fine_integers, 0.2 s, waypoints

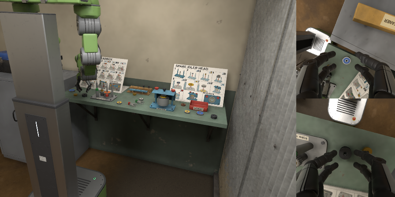R 398 78 53, 0 0 -100, -26 96 0, 40, tips 18 -28 147, 18 28 147, -18 28 146, -18 -28 146. L 409 318 170, 0 0 -100, 90 43 0, 50, tips 18 33 146, 18 -33 146, -18 -32 146, -18 33 146. Base. Camera -944 -836 626, 89 25 -37, 29 -96 4
39811,7784,5297,4178,-31124,44,4021,1842,-2817,14659,1842,2804,14664,-1842,2819,14641,-1842,-2788,14632,40917,31762,17010,16813,26508,-57,4972,1818,3292,14626,1842,-3280,14631,-1842,-3243,14628,-1842,3307,14639,0,0,0

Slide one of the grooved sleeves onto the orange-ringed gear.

39698,7716,3884,4168,-31128,40,4029,1842,-2824,14657,1842,2801,14658,-1842,2827,14635,-1842,-2779,14624,40940,31687,17028,16801,26497,-25,4990,1818,3320,14623,1842,-3306,14591,-1842,-3344,14631,-1842,3339,14599,-14,-29,12
